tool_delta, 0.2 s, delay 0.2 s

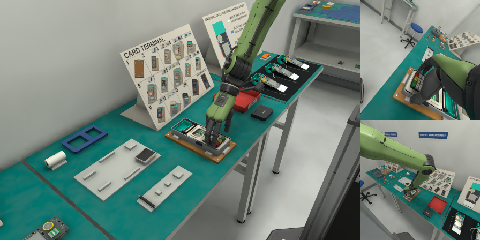R 131 567 729, 0 100 -2, -62 -2 -78, 78, tips 15 0 125, 24 93 126, 6 93 125, -10 40 66. Base. Camera 1443, 0 57 82, 100 0 0

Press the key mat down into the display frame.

R501500502500500500499t500500500i500500500m500500500r500500499 B500500500
